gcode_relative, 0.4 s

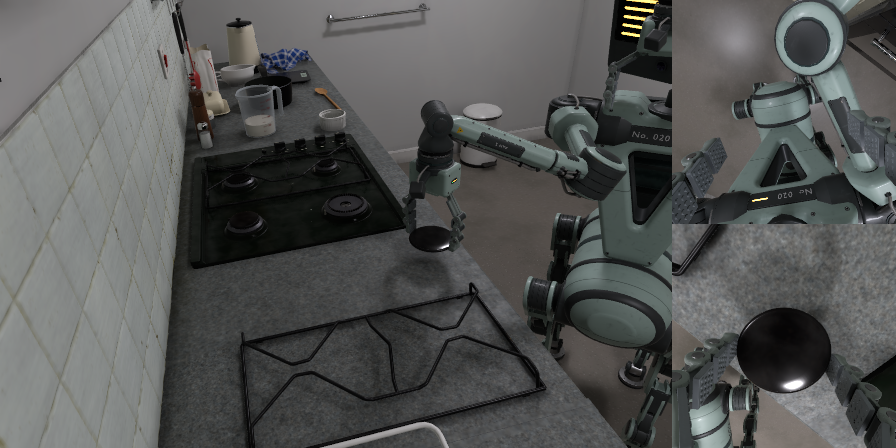R 594 -357 57, 0 0 -100, -21 -98 0, 90. L 330 -50 261, 0 0 -100, 0 -100 0, 116. Camera 1359 -59 614, -69 -48 -54, -53 85 -7

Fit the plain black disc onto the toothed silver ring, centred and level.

T1 G91 G1 X-28.8 Y-86.3 Z10.6 A0.0 B0.0 C0.0 S72.9
T2 G91 G1 X0.0 Y0.1 Z0.0
